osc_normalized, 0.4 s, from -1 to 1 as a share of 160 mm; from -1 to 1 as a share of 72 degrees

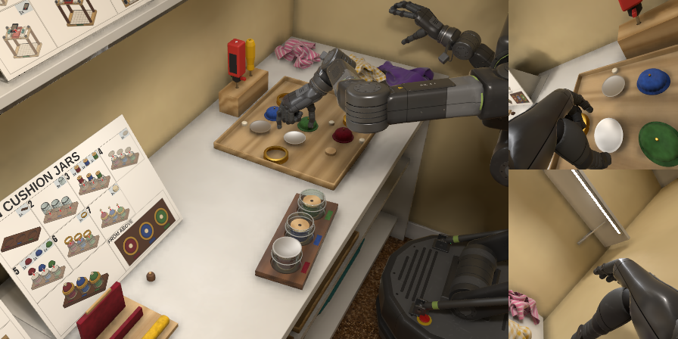R 411 -322 182, 89 -22 -41, 44 9 90, 96, tips 15 -12 123, 21 106 124, 4 106 125, -13 107 122, -28 104 102. L 558 183 64, 1 1 -100, -87 -49 -1, 50, tips 15 -2 124, 15 -91 126, 6 -43 75, -10 -40 66, -22 -39 59. Base. Camera 43 1491 1025, 34 -70 -63, -90 -44 0

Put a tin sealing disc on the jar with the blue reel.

[0.000, 0.000, 0.000, 0.000, 0.000, 0.000, -1.00, 0.000, 0.000, 0.000, 0.000, 0.000, 0.000, 0.000, 0.000, 0.000, 0.000, 0.000, 0.000, 0.000, 0.000, 0.000, -0.001, -0.005, -0.199, 0.004, -0.010, 0.001, -0.04, 0.000, 0.000, 0.000, 0.000, 0.000, 0.000, 0.000, 0.000, 0.000, 0.000, 0.000, 0.000, 0.000, 0.000, 0.000, 0.000, 0.000, 0.000]
